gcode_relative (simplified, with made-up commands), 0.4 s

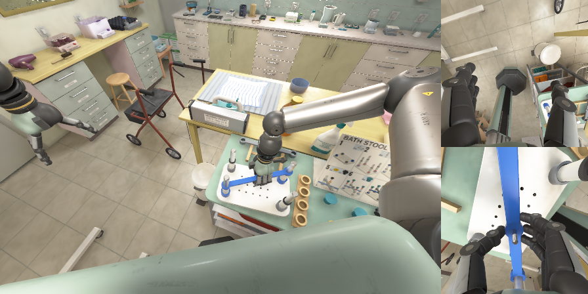R 397 -228 128, -6 -2 -100, -100 -7 6, 27, tips 0 -24 144, 23 16 147, 0 21 146, -23 16 146. L 516 429 365, -1 0 -100, 65 -76 -1, 126, tips 0 76 145, 23 -74 147, 0 -74 147, -23 -74 147. Base. Camera 128 -11 764, 59 -10 -80, -16 -99 0

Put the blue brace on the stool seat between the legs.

T1 G91 G1 X0.1 Y0.1 Z0.8 A0.0 B0.0 C0.0 S29.7
T1 M100 (thumb) 0.0 -29.0 12.0
T1 M100 (index) 0.0 19.9 7.2
T1 M100 (middle) 0.0 17.1 5.2
T1 M100 (ring) 0.0 18.2 7.0
